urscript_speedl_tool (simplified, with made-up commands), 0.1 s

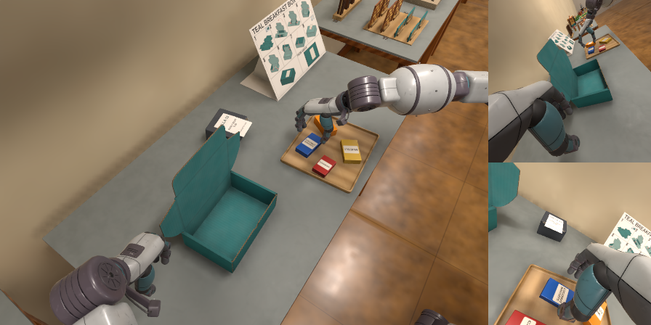R 240 856 805, 0 100 0, -74 0 67, 70, tips 21 13 153, 30 103 155, 6 103 155. L -194 767 283, 1 100 0, -18 0 -98, 49, tips 21 -24 153, 30 -93 155, 6 -93 155. Base. Camera 942, 1 79 62, 100 -1 0

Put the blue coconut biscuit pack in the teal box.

right: speedl(in_tool([-0.010, 0.009, 0.120, -0.02, -0.06, 0.00]), a=5)
right: rq_move(105)
right: set_thumb([0.000, 0.000, 0.000])
right: set_index([0.000, 0.000, 0.000])
right: set_middle([0.000, 0.000, 0.000])
left: speedl(in_tool([0.000, 0.000, 0.000, 0.00, 0.00, 0.00]), a=5)
left: rq_move(149)
left: set_thumb([0.000, 0.000, 0.000])
left: set_index([0.000, 0.000, 0.000])
left: set_middle([0.000, 0.000, 0.000])
set_base([0.000, 0.000, 0.00])
